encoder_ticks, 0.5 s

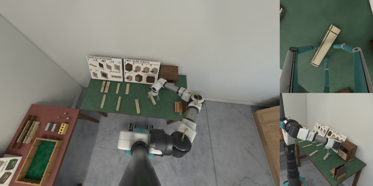R joints 67 34 -95 85 -108 71 -63, 496 -103 17, 0 0 -100, 46 -89 0, 59, tips 0 -36 199, 31 18 200, -30 18 199. Torso joints 480. Base. Camera 37 0 1181, 39 5 -92, 12 -99 0
2815,2436,964,3013,816,2856,1334,59,0,-36,199,31,18,200,-30,18,199,480,0,0,2048

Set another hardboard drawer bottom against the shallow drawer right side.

2836,2449,972,3044,825,2878,1344,59,0,-36,199,31,18,200,-31,18,200,480,0,0,2048
